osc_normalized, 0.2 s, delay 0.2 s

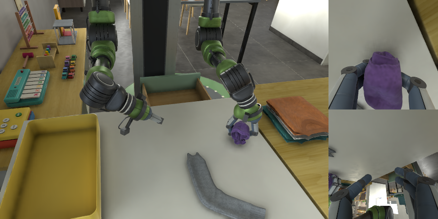R 538 -30 887, -54 34 -77, -53 -85 0, 51, tips 0 -34 146, 12 33 147, -12 33 147. L 554 300 809, 0 0 -100, 49 87 0, 5, tips 0 9 139, 12 -13 144, -12 -13 143. Base. Camera 1128 -34 1416, -76 7 -64, 5 100 4

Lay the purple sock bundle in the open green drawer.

[0.000, 0.000, 0.000, 0.000, 0.000, 0.000, 0.20, 0.000, 0.000, 0.000, 0.000, 0.000, 0.000, 0.000, 0.000, 0.000, -0.009, -0.005, 0.043, 0.000, 0.000, 0.000, 1.00, 0.000, 0.028, 0.023, 0.000, -0.030, 0.015, 0.000, -0.024, 0.016, 0.000, 0.000, 0.000]
